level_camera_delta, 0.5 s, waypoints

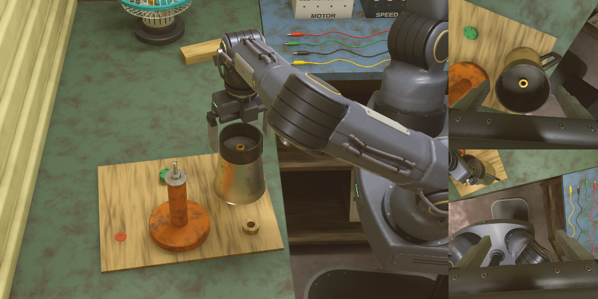R 228 654 1176, 0 100 0, 10 0 99, 110. L 36 947 1000, 0 100 0, 91 0 41, 110. Base. Camera 1108, 0 70 71, 100 0 0

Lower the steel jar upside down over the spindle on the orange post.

R500500500 L500512499500500500472 B500500500
